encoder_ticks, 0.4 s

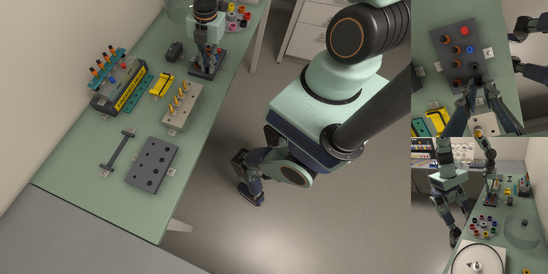R joints 20 27 44 130 -35 34 -64, 372 119 906, 1 1 -100, -91 -41 -1, 16. Torso joints 376. Camera -26 465 1430, 35 -27 -90, -68 -73 -5
2271,2359,2548,3529,1654,2433,1321,16,376

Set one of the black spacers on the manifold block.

2336,2301,2621,3516,1738,2494,1252,0,376
